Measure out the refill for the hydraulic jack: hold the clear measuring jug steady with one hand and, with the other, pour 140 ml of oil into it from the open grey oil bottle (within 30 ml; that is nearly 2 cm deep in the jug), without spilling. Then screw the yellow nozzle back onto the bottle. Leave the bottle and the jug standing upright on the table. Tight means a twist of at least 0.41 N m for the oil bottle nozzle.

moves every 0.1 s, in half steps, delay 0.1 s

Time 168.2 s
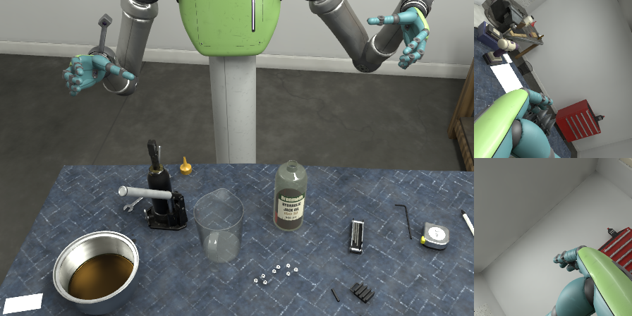C544 R432640458570486430432457441096t515488623i521606624m504606625r487607622l472604602e406718566 L583636486414495449451480585096t515512623i521394624m504394625r487393622l472396602e599707578

hold
Rt500499499i500502499
Rt500492497i500509496m500505498r500503499
Rt498485492i500517490m500512493r500509495l499505497
Rt499480487i500522484m500520486r500515490l499511492
Rt500484487i500517488m500515489r500516488l498517485
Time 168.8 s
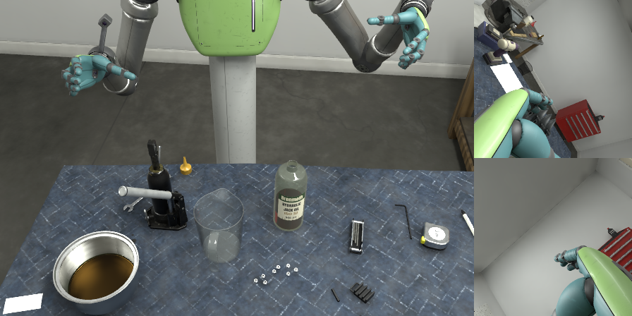C544 R432640458570486430432457441096t515480620i521612622m504612623r487610620l472605602e406718566 L583636486414495449451480585096t515512623i521394624m504394625r487393622l472396602e599707578

Rt500491491i500510490m500510491l499513488
Rt501496495i500504495m500506495r500509493
Rr500506495l499504495
Rl499504496
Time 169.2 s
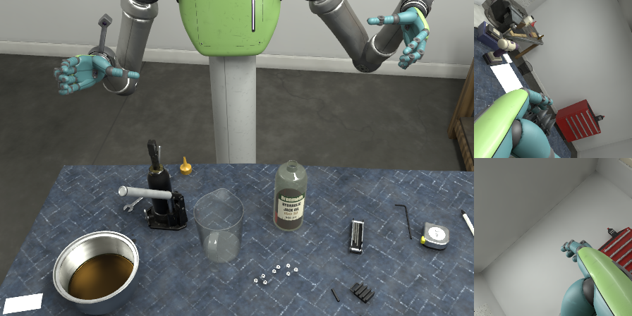C544 R432640458570486429432457441096t514464607i521630608m504628610r487627608l470622588e406718566 L583636486414495449451480585096t515512623i521394624m504394625r487393622l472396602e599707578

Re484494503
Re463484507
Re449478508
Re449474508
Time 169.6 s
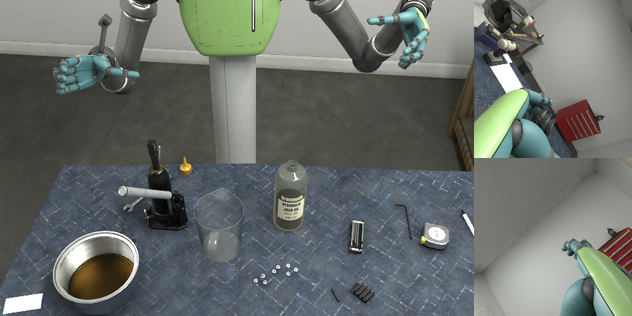C544 R432640458569486429432457441096t515464606i521630607m504630608r487631604l469625584e403716567 L583636486414495449451480585096t515512623i521394624m504394625r487393622l472396602e599707578

Re450474506
Re454474505
R500498500e456472503
Re456470503
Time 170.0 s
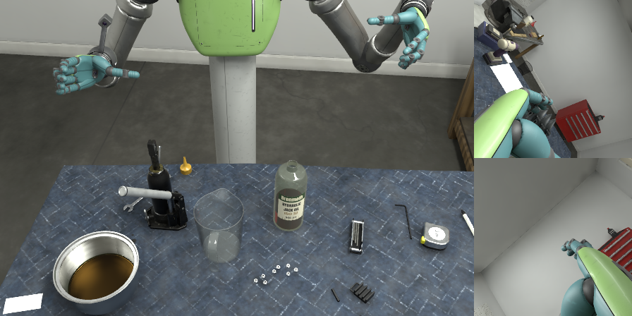C544 R432640458569486429432457441096t515464606i521630607m504630608r487631604l469625583e392711569 L583636486414495449451480585096t515512623i521394624m504394625r487393622l472396602e599707578

R508502500e469478500 L497506496
R525510501502502500500e499500494 L493518485502498498500
R543518502506504499500e532522488 L488532470501496494500
R563526500508506498500e560538482 L482546459500496492500
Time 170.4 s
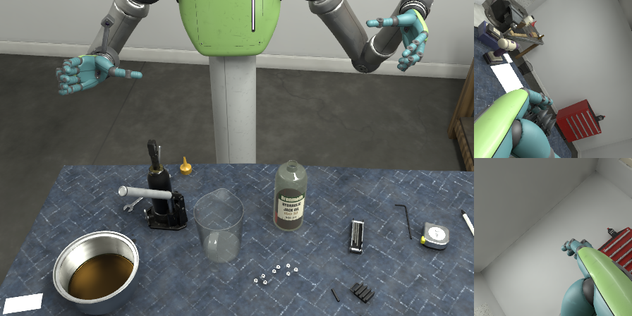C544 R434641458569487429431457441096t515464606i521630607m504630608r487631604l469625583e386707569 L582638485415496448450480584096t515512623i521394624m504394625r487393622l472396602e599707578

R578532501510506498500 L476558452502494489500
R590536503512508498500 L472570448504494489500
R594538502512508498500 L468576449504494487500
R596540502512508498500e607534497 L465580454504492487500
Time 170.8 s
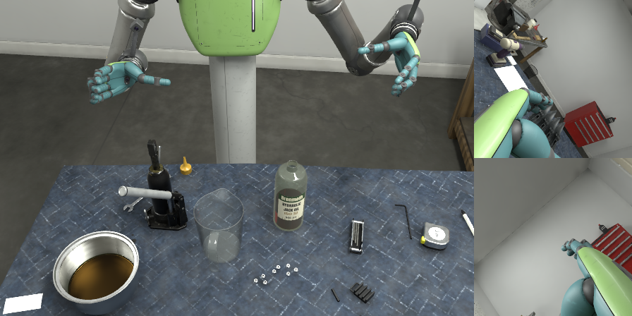C544 R450648458565491425427463442096t515464606i521630607m504630608r487631604l469625583e404717565 L577651475416503445446483582096t515512623i521394624m504394625r487393622l472396602e594710578

R594542502514508497500e578520495 L462580461503492485500
R588548503514508497500e553510492 L461582467503492485500
R584554504514510497500e535506489 L460584473503490485500
R578564505516510497500e524502485 L455586480503490485500
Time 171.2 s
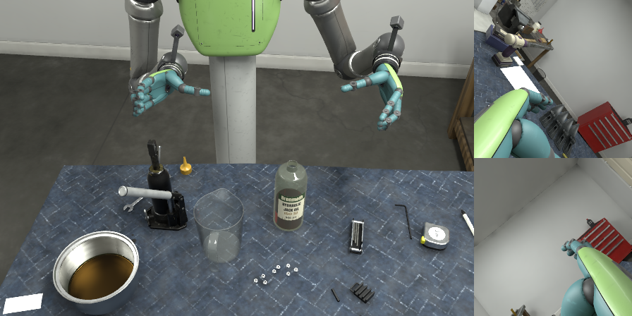C544 R471657459560496420423470444096t515464606i521630607m504630608r487631604l469625583e423722564 L570669465420512441440487579096t515512623i521394624m504394625r487393622l472396602e585715579

R569572507516510497500e511500482 L453586491503492485500
R558582507518512497500e499498476 L453586499503492485500e441508540
R546588507518512497500e495498473 L452584505504492487500e467496551
R534592506518512497500e504500491 L452584514504492487500e491486557
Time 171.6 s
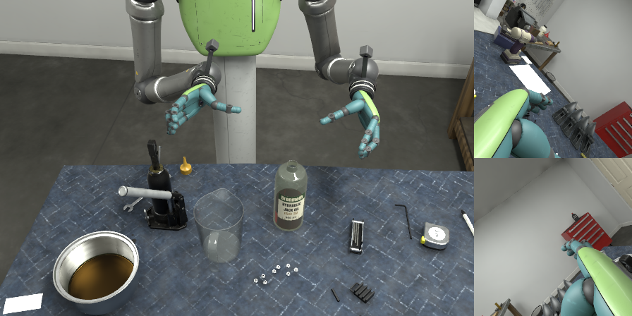C544 R486673460552505415417479448096t515464606i521630607m504630608r487631604l469625583e427722561 L560688462427522436433493574096t515512623i521394624m504394625r487393622l472396602e571718586

R524596508520512496500e520504517 L455578521504492487500e495484556
R514600509520514496500e525504532 L458570525504494487500e487484549
R508598509520512498500e523504532 L464558523502496489500e483488540
R505598507520512496500e520502529 L472548522502496491500e484490534
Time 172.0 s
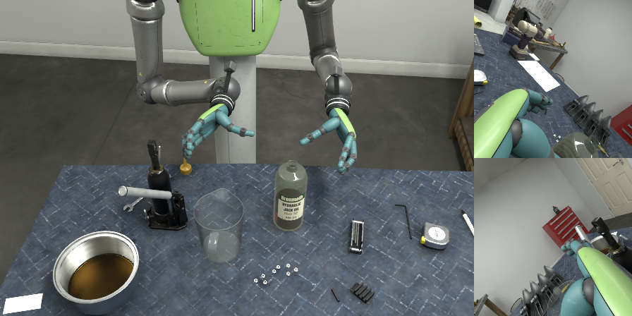C544 R492694461544515411412489455096t515464606i521630607m504630608r487631604l469625583e430723563 L550705466433531433429497570096t515512623i521394624m504394625r487393622l472396602e568715598

R503594507518512497500 L479534516e487492525
R502586508516512497500 L489516508500498498500e494496511
R501572506514510497500
R503562504512508498500 L500502500
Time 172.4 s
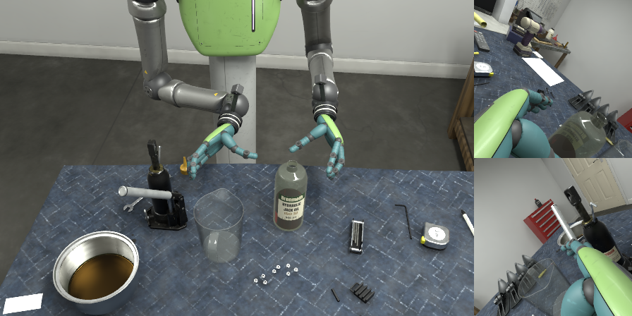C544 R492714463536526410408497462096t515464606i521630607m504630608r487631604l469625583e434723568 L546713469436534431427500568096t515512623i521394624m504394625r487393622l472396602e565714603

R502542502508506498500
R500520502 L500500500
R500506502502500500500
hold
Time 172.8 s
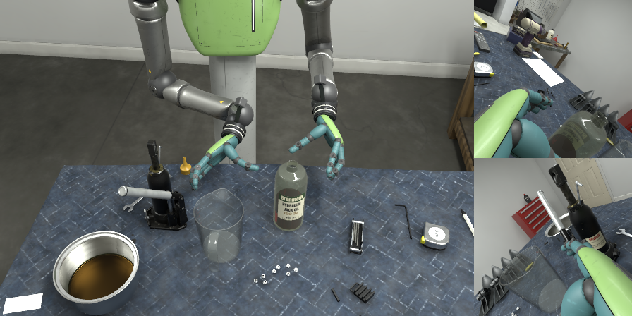C544 R493724463533530410406500466096t515464606i521630607m504630608r487631604l469625583e437723570 L546713469436534431427500568096t515512623i521394624m504394625r487393622l472396602e565714603

hold
R500514482500504500500 L490514490
R503532461500508500500 L479532478
R505546444500510500500 L469544465
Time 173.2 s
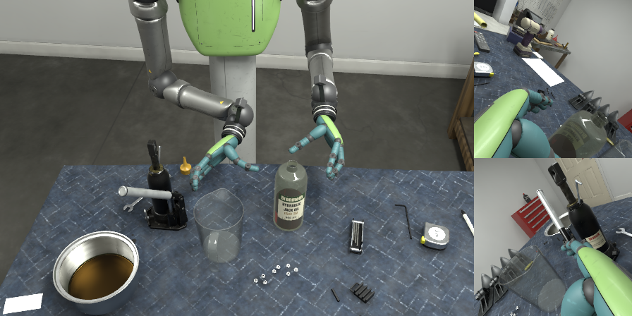C544 R493725462532531410406500467096t515464606i521630607m504630608r487631604l469625583e438723569 L545714469436534431427500568096t515512623i521394624m504394625r487393622l472396602e564714603

R507550440500512500500e526496436 L464548460
R497546433e507494423 L459546457
R489538431e495492434 L459540455
R480524441502494502500e485494454 L462530463
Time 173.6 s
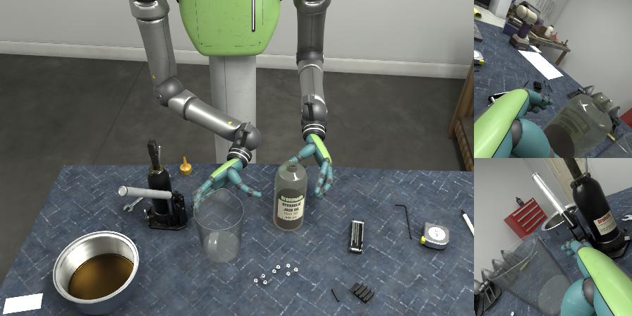C544 R493735449525530408404500473096t515464606i521630607m504630608r487631604l469625583e442722556 L537724460436534431427500568096t515512623i521394624m504394625r487393622l472396602e556718595

R476512450502490502500 L469522467
R476508460502488500500 L474516472
R482504469500490500500 L482512479
R491502483 L490506492
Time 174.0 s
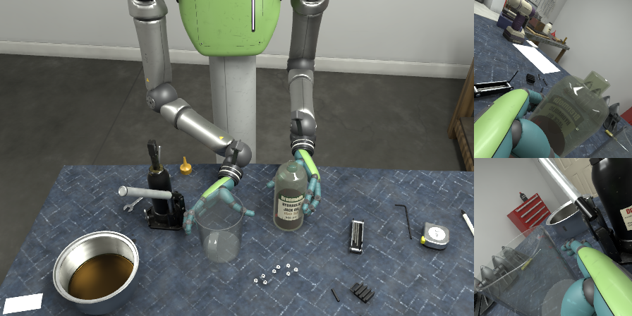C544 R489739437531531410405500468096t515464606i521630607m504630608r487631604l469625583e438721548 L530730453436534431427500568096t515512623i521394624m504394625r487393622l472396602e548721588

L495502497
hold
Rt500503503i500497503m500497503r500497503l501498503 Lt500498501m500503500r500503500l500502501
Rt500508507i500492507m500491507r500492507l502494508 Lt500492501m500508500r500508500l500506503
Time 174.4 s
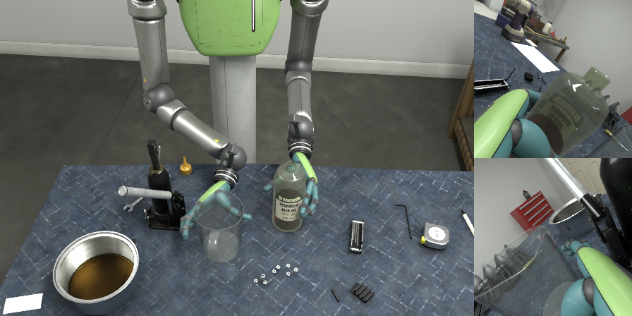C544 R488740435533531411406500466096t515464606i521630607m504630608r487631604l469625583e437721547 L529730451436534431427500568096t515512623i521393624m504394625r487393622l472396602e547721586

Rt500512509i500488510m500487510r500488510l503491510 Lt500489501m500512500r500512500l500508504
Rt500510507i500487509m500487509r500488509l502490510 Lt500488500m500512500r500512500
Rt500507505i500487509m500488508r500487508l501489509 Lt500488500m500512500r500512500l501505502
Rt500499501i500487508m500488507r500487507l500488509 Lt500487500m500512500r500512500l501507503
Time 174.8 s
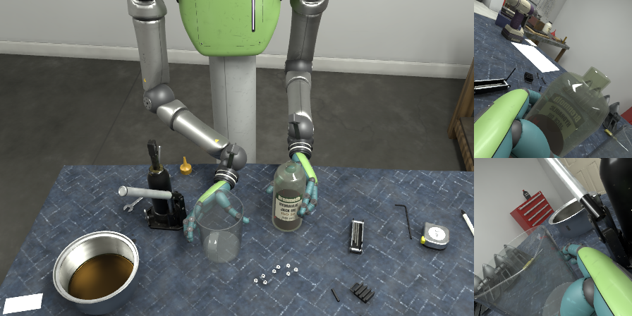C544 R488740435532531411406500466096t515474615i521618617m504618618r487619614l472616593e437721547 L529730451436534431427500568086t515501624i521393624m504406625r488405622l472403606e547721586

Rt500490493i500487506m500488505r500488505l500490507 Lt500499500m500512500r500499500l500512503
Ri500493502m500488502r500489503l500491506 Lt500494500i500503501m500499500r500499500l499500500
Rt500495496i500499500m500501500r500495501l500496502 Lt500487501i500505502m500498500l500495498
Rt500505503i500501500m500504499r500499500 Lt500480500i500507502m500499499
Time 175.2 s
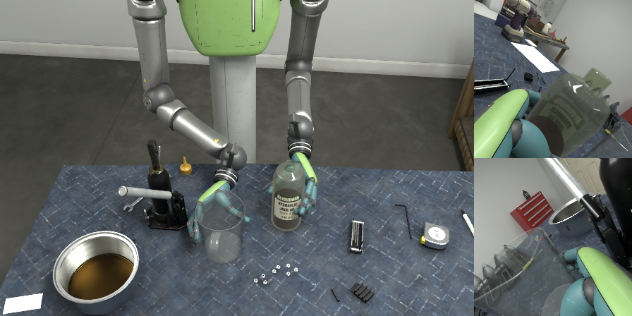C544 R488740435532531411406500466096t515468611i521604625m504603625r487603621l472603603e437721547 L529730451436534431427500568080t516499624i521395624m504414626r487408622l472411609e547721586

Rt500513508i500496502m500501501r500498500l500499500 Lt499484500m500503500r500501500l500499500
Rt500501501i500501500m500497500r500498500l500504498 Lr500502500
Rt500495496m500494500r500495500l500500501
Rt500494496l501497502 Lm500503499r500501500
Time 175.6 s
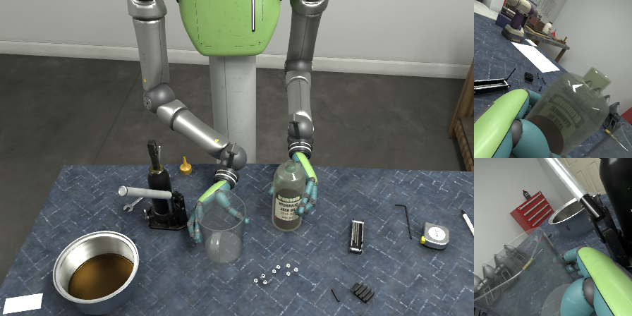C544 R488740435532531411406500466096t515474615i521606624m504604625r487600622l472601604e437721547 L529730451436534431427500568076t515495624i521397625m504412626r487408621l472406607e547721586

Rm500495500l501494503
Rt500502502i500497501m500500501r500501500l500498501
Rt500506504i500495502m500499501
Rt500509505i500494502m500498500
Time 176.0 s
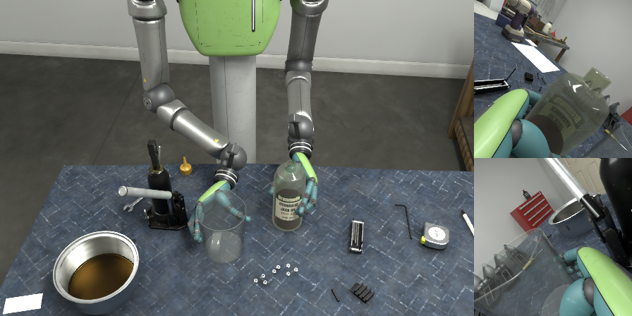C544 R488740435532531411406500466096t515468611i521606624m504599625r488597622l472598606e437721547 L529730451436534431427500568076t515495624i521397625m504412625r487408621l472407608e547721586

Rt500504502i500497501m500499500
hold
Rt500501501
Rm500499500
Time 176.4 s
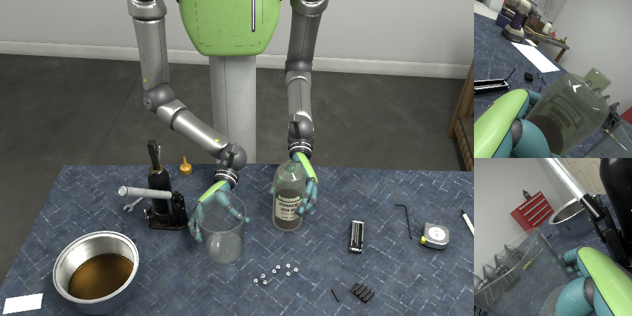C544 R488740435532531411406499466096t515472613i521604625m504599626r487598622l472598606e437721547 L529730451436534431427500568076t515495624i521397625m504412625r487408621l472407608e547721586

Rt501507505i499487501m500489499r500497500l500498501
Rt501514507r500491500l500493503
Rt500514507m500490500r500490500l500491503
Rt500514506
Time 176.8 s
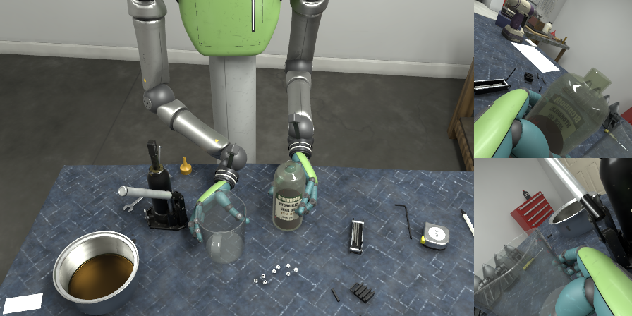C544 R488740435532531411406499466096t515473615i521599625m504596625r487593622l472594608e437721547 L529730451436534431427500568076t515495624i521397625m504412625r487408621l472407608e547721586

Rt499514506i500491501m500490500r500499500
Rt498515507
Ri501490501m501490499r500498500
L500500500500502498500t501481499i499505501m500504500
